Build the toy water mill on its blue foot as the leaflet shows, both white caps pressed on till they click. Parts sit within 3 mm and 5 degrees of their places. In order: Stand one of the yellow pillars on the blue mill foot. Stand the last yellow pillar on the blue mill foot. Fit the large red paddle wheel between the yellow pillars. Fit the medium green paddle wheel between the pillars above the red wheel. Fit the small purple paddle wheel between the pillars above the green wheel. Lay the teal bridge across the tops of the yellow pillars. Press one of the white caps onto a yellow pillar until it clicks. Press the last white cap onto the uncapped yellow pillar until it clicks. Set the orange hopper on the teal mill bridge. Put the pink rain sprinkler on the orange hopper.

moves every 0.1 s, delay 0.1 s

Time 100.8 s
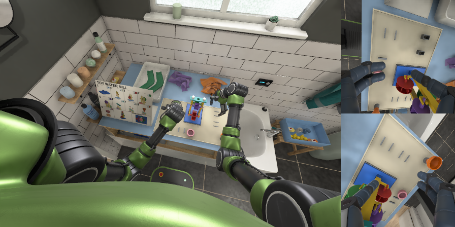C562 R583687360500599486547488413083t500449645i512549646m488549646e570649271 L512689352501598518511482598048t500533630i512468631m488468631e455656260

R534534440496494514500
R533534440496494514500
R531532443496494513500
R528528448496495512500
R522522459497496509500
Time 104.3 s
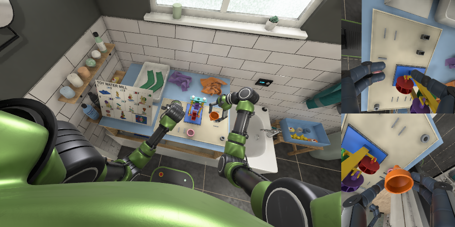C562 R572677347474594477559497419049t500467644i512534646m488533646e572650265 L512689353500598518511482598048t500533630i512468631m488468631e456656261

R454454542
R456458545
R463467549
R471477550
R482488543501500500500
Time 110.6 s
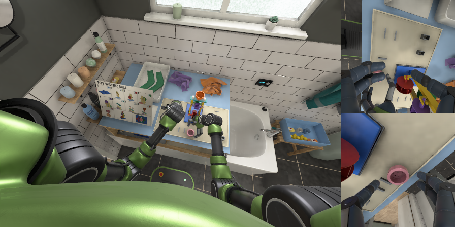C562 R544718335479597485550497413077t500453646i512546646m488547647e562656242 L512689353501598518511482598048t500533630i512468631m488468631e456656261

R494523495t500505500i500495500m500495500
R496516496t500505500i500495500m500495500
Rt500505500i500495500m500495500
Rt500505500i500495500m500495500
Rt500505500i500495500m500495500
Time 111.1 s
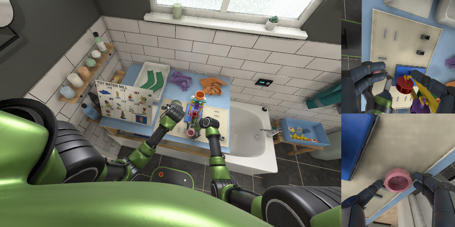C562 R542725334479597485550498414064t500459646i512540646m488540647e562656242 L512689353501598518511482598048t500533630i512468631m488468631e456656261

R500500499t500505500i500495500m500495500
Rt500505500i500495500m500495500
Rt500505500i500495500m500495500
R500498499t500500499i500500501m500495500
R500492500t500507498i500495499m500495499
R500484501t500521495i500485497m500486497
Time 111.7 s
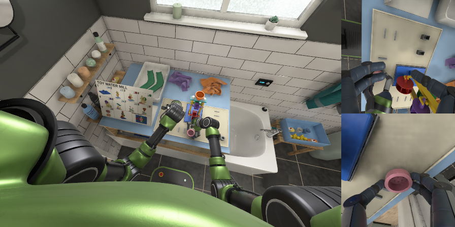C562 R543725334479597485550498413053t500464645i512534647m488533647e562656242 L512689353501598518511482598048t500533630i512468631m488468631e456656261

R500471505t500533488i500475493m500476493
R501459510500499500500t500535487i500472492m500473492
R502446516t500535486i500470491m500471491
R503438520500498500500t500534487
R503433522500498500500
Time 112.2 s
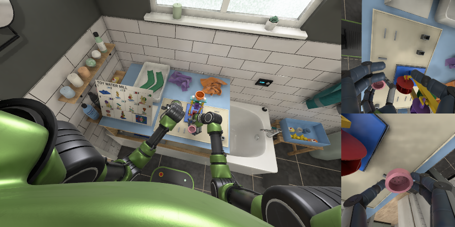C562 R543711337479597485551498414048t500468644i512533646m488533647e562656243 L512689353501598518511482598048t500533630i512468631m488468631e456656261

R503431522500498499500
R503431522500498499500
R503431522500498500500
R503431522500497500500
R504431523
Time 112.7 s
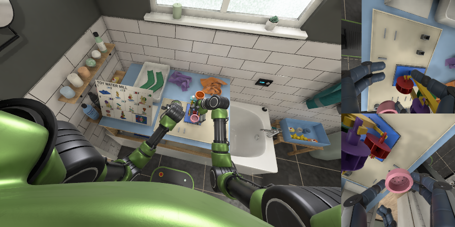C562 R544685346480597485553498415048t500468644i512533646m488533647e562654255 L512689353501598518511482598048t500533630i512468631m488468631e456656261

R504432525500497500500
R505434528
R508441535500497500500
R511452543500497500500
R514471549499497500500
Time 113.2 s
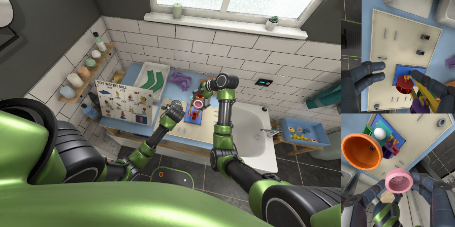C562 R546660358480597485556498417048t500468644i512533646m488533647e563648274 L512689353501598518511482598048t500533630i512468631m488468631e456656261

R515488549499497500500
R513500540
R509505528
R505504515
R503502507
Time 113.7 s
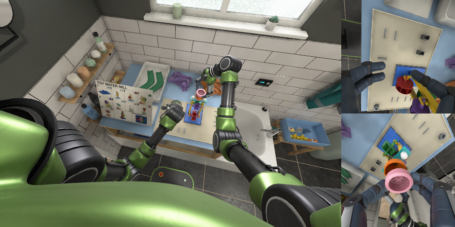C562 R551656374481597482559497419048t500468644i512533646m488533647e566638290 L512689352501598518511483598048t500533630i512468631m488468631e456656260

hold
R500500500
hold
hold
hold
hold
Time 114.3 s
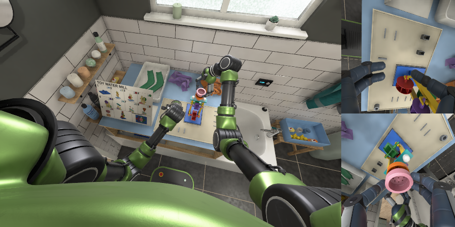C562 R552657376481597483558498419048t500468644i512533646m488533647e566637292 L512689352501598518511482598048t500533630i512468631m488468631e456656260

R499501498
R499504498500500499500
R499506499500500498500
R499507499
R499507499500500498500
R499507499t500533488
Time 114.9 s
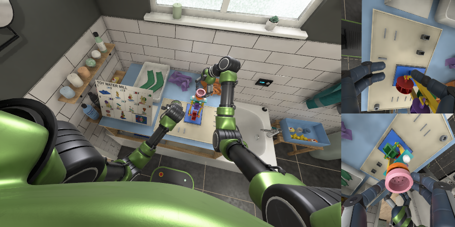C562 R551658375482597483558497419048t500468644i512533646m488533647e566637291 L512689352501598518511482598048t500533630i512468631m488468631e456656260

R499505499
hold
hold
hold
Rt500529491i500474493m500475493
Rt500512497i500489498m500489498
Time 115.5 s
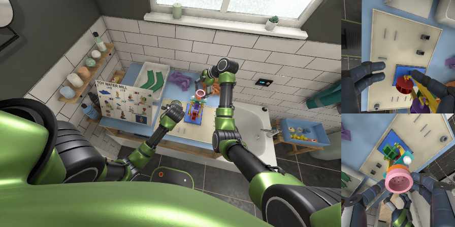C562 R551660376483597483558496419048t500468644i512533646m488533647e565638291 L512689352501598518511482598048t500533630i512468631m488468631e456656260

Rt500499500i500501500m500501500
Rt500498500i500502500m500502500
Rt500498500i500503500m500503500
R500498499t500497500i500504500m500504500
R500493499t500489500i500510500m500510500
R500487498t500481501i500517500m500517500
R500481496t500476501i500523500m500523500
R500478492t500475501i500525500m500523500
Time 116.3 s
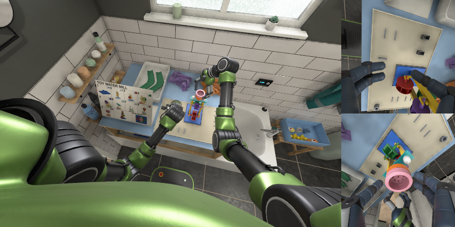C562 R551659375483597483558496419072t500455645i512545647m488544647e565637291 L512689352501598518511482598048t500533630i512468631m488468631e456656260

R501477482t500480500i500519500m500518500
R502476471t500487499i500513499m500514499
R503475456t500493499
R503475446i500503500
R504476444t500498500
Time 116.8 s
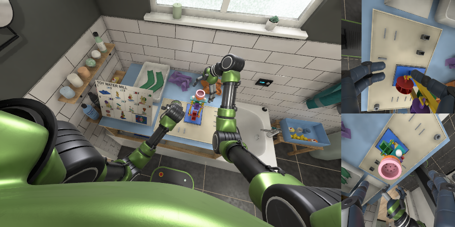C562 R552650368483597483558496419126t500427645i512573646m488572646e566639288 L512689352501598518511483598048t500533630i512468631m488468631e456656260

R503479448m500501500
R502483459
R501488471
R501493483
hold
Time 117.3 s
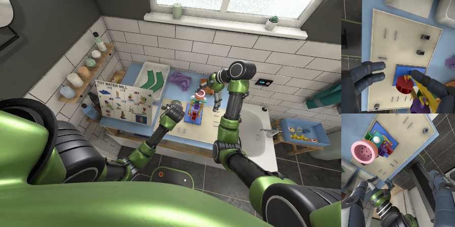C562 R553643351483597484558497419126t500425645i512574647m488574646e566644280 L512689353501598518511482598048t500533630i512468631m488468631e456656261

R500498496
hold
hold
hold
hold
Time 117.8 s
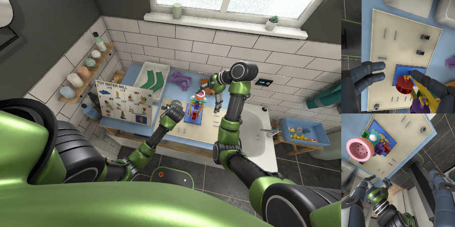C562 R553642348483597483558496419126t500425645i512574647m488574646e566645280 L512689353501598518511482598048t500533630i512468631m488468631e456656261

hold
hold
hold
hold
hold
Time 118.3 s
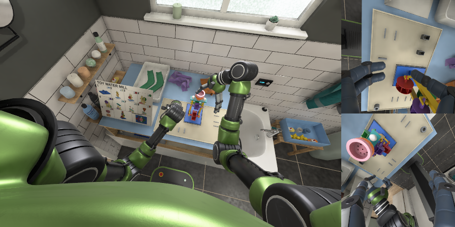C562 R553642348483597483558496419126t500425645i512574647m488574646e566645280 L512689353501598518511482598048t500533630i512468631m488468631e456656261

done
